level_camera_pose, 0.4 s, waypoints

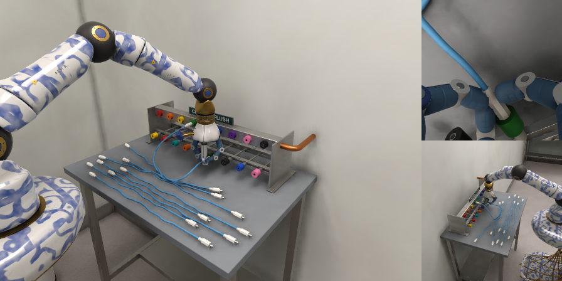R -14 469 870, 2 100 3, 16 -3 99, 7, tips 0 -11 131, 15 3 132, -8 -2 130. Base. Camera 511, 0 41 91, 100 0 0
R496617468502600503516497599007t500500500i500500500m500500500 B500500500

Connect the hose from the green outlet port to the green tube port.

R495617467502600503516497599000t500508496i484496492m510501494
